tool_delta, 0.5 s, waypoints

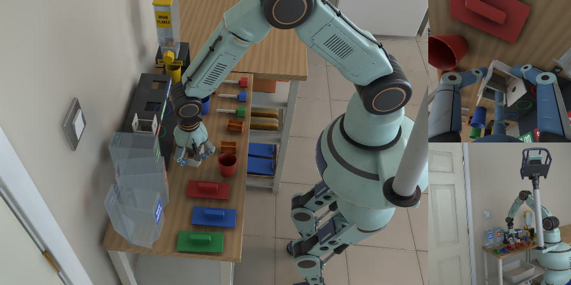R -71 991 791, 2 99 10, -97 0 26, 50, tips 0 -32 146, 29 16 146, -30 16 146. Base. Camera 1878, -1 76 64, 100 1 0

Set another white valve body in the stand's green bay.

R410590382499500485486t500510497i483493494m517492495 B500500500
